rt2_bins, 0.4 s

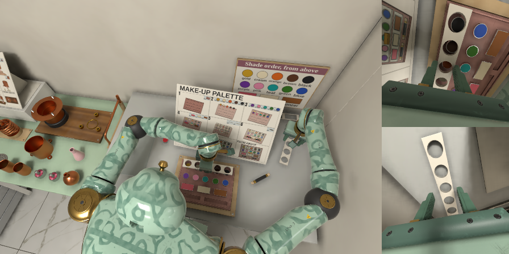R 683 -369 45, 11 0 -99, 10 100 1, 50. L 446 -56 47, 0 0 -100, -99 -16 0, 35. Base. Camera 118 -154 935, 47 22 -86, 35 -93 -5

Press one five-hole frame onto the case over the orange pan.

0 128 128 128 128 128 128 139 124 128 124 128 126 126 194 128 128 128
